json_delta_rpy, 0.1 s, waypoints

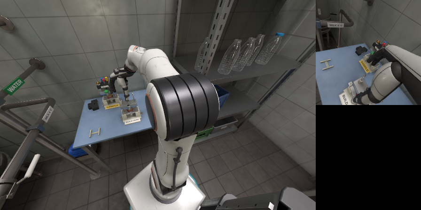R 573 -55 1029, -4 20 -98, 97 23 0, 118, tips 22 -1 176, 33 138 178, 9 139 178, -14 57 94, -30 56 85. Base. Camera 3 103 1461, 54 -46 -70, -65 -76 0

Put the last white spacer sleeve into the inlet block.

{"arm": {"position": {"x": -8.0, "y": -26.5, "z": 26.8}, "rotation": {"roll": 0.1, "pitch": 0.1, "yaw": 0.0}, "grip": 0.64, "thumb": {"thumb_x": -0.1, "thumb_y": 16.9, "thumb_z": 0.3}, "index": {"index_x": 0.0, "index_y": -15.8, "index_z": -0.3}, "middle": {"middle_x": 0.0, "middle_y": -16.2, "middle_z": 0.3}, "ring": {"ring_x": -0.1, "ring_y": 0.0, "ring_z": -0.3}, "little": {"little_x": 0.3, "little_y": 0.1, "little_z": -0.4}}, "base": {"forward": 0.0, "left": 0.1, "turn_left": 0.0}}
